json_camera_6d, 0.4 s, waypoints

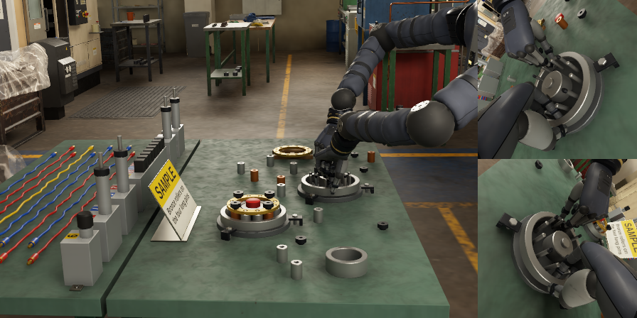R 266 37 1882, -13 94 32, -34 26 -91, 0, tips 15 36 124, 16 57 125, 7 45 63, -10 43 56, -22 42 51. L 251 79 1738, -14 96 23, 17 26 -95, 0, tips 16 -35 123, 17 -57 124, 7 -45 63, -10 -43 56, -22 -42 51. Base. Camera 1435, -3 -96 -27
{"right": {"position": [0.266, 0.037, 1.882], "rotation": [0.932, 0.226, -0.282, -0.337, 0.257, -0.906], "gripper": 0.000, "thumb": [0.015, 0.036, 0.124], "index": [0.016, 0.057, 0.125], "middle": [0.007, 0.045, 0.063], "ring": [-0.010, 0.043, 0.056], "little": [-0.022, 0.042, 0.051]}, "left": {"position": [0.251, 0.079, 1.738], "rotation": [0.976, 0.094, 0.195, 0.165, 0.256, -0.952], "gripper": 0.000, "thumb": [0.016, -0.035, 0.123], "index": [0.017, -0.057, 0.124], "middle": [0.007, -0.045, 0.063], "ring": [-0.010, -0.043, 0.056], "little": [-0.022, -0.042, 0.051]}, "base": [0.000, 0.000, 0.000]}

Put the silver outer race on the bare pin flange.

{"right": {"position": [0.267, 0.039, 1.883], "rotation": [0.931, 0.227, -0.284, -0.339, 0.259, -0.905], "gripper": 0.000, "thumb": [0.019, 0.052, 0.117], "index": [0.019, 0.041, 0.118], "middle": [0.007, 0.045, 0.063], "ring": [-0.010, 0.043, 0.056], "little": [-0.021, 0.041, 0.052]}, "left": {"position": [0.252, 0.081, 1.739], "rotation": [0.975, 0.095, 0.199, 0.169, 0.257, -0.952], "gripper": 0.000, "thumb": [0.020, -0.050, 0.117], "index": [0.019, -0.043, 0.118], "middle": [0.007, -0.045, 0.063], "ring": [-0.010, -0.044, 0.055], "little": [-0.022, -0.042, 0.051]}, "base": [0.000, 0.000, 0.000]}
